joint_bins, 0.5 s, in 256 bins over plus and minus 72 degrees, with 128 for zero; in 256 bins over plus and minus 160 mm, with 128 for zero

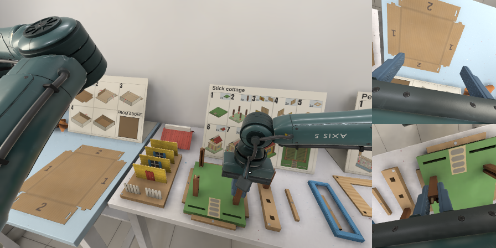R joints 108 25 -111 108 -79 72 -101, 408 -67 74, 0 0 -100, 1 100 0, 16. L joints 117 0 94 82 63 90 99, 389 546 227, 0 0 -100, 0 100 0, 110. Torso joints 293. Base. Camera 116 19 463, 83 18 -53, 22 -98 0

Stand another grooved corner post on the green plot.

128 128 128 128 128 128 129 71 128 128 128 128 128 128 128 255 128 128 128 128
